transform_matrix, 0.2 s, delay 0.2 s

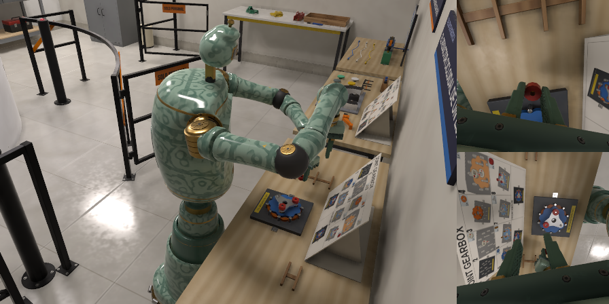R 445 -178 344, 1 0 -100, -100 9 -1, 36. L 446 29 92, 0 -1 -100, 70 -71 1, 26. Base. Camera 166 -1167 968, -3 84 -54, 100 6 4
right matrix: -0.093 -0.996 0.007 0.445 -0.996 0.093 0.001 -0.178 -0.002 -0.007 -1.000 0.344; gripper: 0.036
left matrix: 0.711 0.703 0.005 0.446 0.703 -0.711 -0.006 0.029 -0.001 0.007 -1.000 0.092; gripper: 0.026
base: 0.000 0.000 0.000

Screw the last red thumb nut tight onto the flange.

right matrix: -0.093 -0.996 0.007 0.445 -0.996 0.093 0.002 -0.178 -0.002 -0.007 -1.000 0.344
left matrix: 0.076 0.997 0.001 0.370 0.997 -0.076 0.004 -0.047 0.004 0.000 -1.000 0.103; gripper: 0.000
